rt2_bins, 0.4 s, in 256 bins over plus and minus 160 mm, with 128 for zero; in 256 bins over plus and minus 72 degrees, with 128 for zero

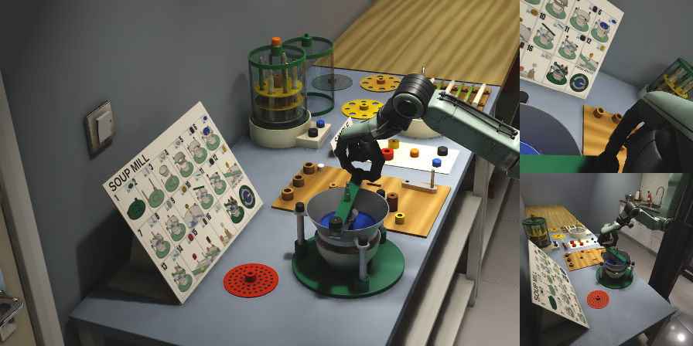R 563 34 166, 3 0 -100, 93 -36 3, 10, tips 22 36 128, 24 75 131, 8 53 76, -13 51 67. Base. Camera -66 1457 1059, 46 -74 -49, -87 -50 -6

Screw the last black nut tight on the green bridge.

0 126 129 128 128 128 75 255 128 128 128 128 128 128 128 128 128 128 128 128 128 128 128
